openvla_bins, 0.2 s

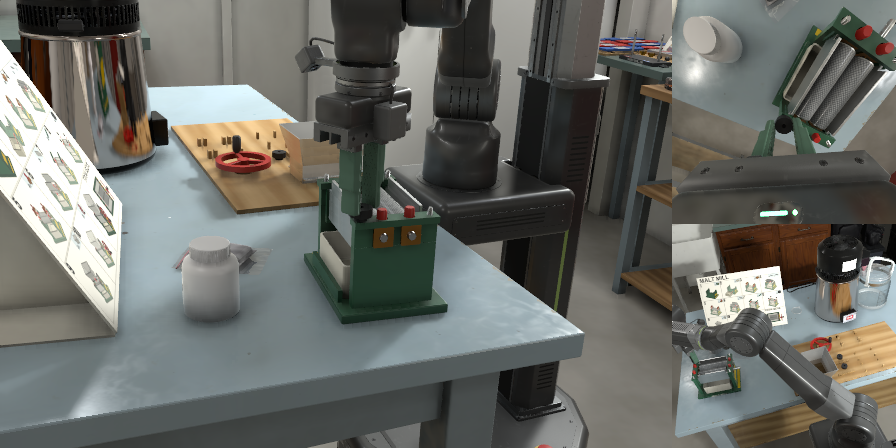R 28 -27 846, -3 93 36, 65 -26 72, 25. Base. Camera 1256, 3 -93 -36

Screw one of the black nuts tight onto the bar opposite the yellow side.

128 128 128 125 212 161 82 128 128 128
